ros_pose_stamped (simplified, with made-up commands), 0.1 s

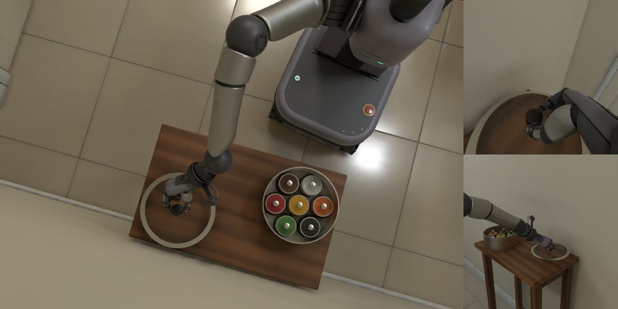R 681 -298 54, 61 21 -76, 32 -95 0, 14, tips 12 20 104, 13 56 105, 5 37 56, -8 34 50. Base. Camera 631 -168 1388, -10 -4 -99, -41 91 0
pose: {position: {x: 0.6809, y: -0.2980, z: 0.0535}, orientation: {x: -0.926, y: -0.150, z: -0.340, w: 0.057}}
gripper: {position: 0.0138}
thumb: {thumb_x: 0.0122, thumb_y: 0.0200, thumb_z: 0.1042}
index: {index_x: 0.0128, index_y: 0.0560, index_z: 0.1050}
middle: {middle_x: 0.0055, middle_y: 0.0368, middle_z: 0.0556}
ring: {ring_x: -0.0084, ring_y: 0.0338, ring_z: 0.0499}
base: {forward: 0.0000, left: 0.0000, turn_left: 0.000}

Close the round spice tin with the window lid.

pose: {position: {x: 0.6671, y: -0.2727, z: 0.0926}, orientation: {x: -0.923, y: -0.172, z: -0.338, w: 0.066}}
gripper: {position: 0.0000}
thumb: {thumb_x: 0.0145, thumb_y: 0.0387, thumb_z: 0.0991}
index: {index_x: 0.0155, index_y: 0.0381, index_z: 0.0991}
middle: {middle_x: 0.0055, middle_y: 0.0368, middle_z: 0.0545}
ring: {ring_x: -0.0084, ring_y: 0.0343, ring_z: 0.0488}
